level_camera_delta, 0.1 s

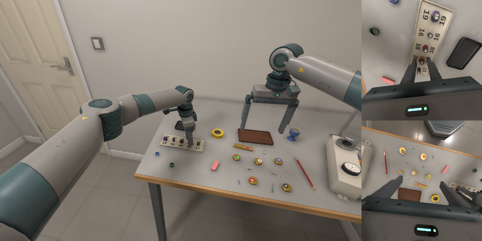R 304 403 507, 0 100 0, -99 0 14, 128. L 44 588 642, 13 99 3, -18 0 98, 34. Camera 1466, 0 59 81, 100 0 0

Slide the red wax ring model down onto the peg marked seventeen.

R500500500500500500500 L489469503499500503500
